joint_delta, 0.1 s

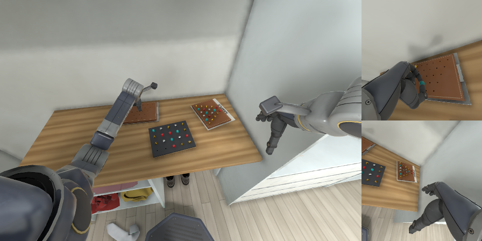R joints 58 94 -56 127 80 -100 64, 390 -181 297, 0 0 -100, 100 2 0, 96, tips 15 -12 123, 21 106 124, 4 106 125, -13 107 122, -28 104 102. L joints 38 51 -48 74 8 -87 52, 612 361 84, 0 -1 -100, -71 -70 1, 2, tips 18 -34 106, 18 -57 108, 7 -45 63, -10 -43 56, -22 -42 51. Torso joints 560. Base. Camera 110 15 619, 65 13 -75, 19 -98 0

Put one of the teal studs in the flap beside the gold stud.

R501499498501499501500500 L455562525339487550559498t501490495i502510494m500500500r500499500l500500500 T501 B500500500
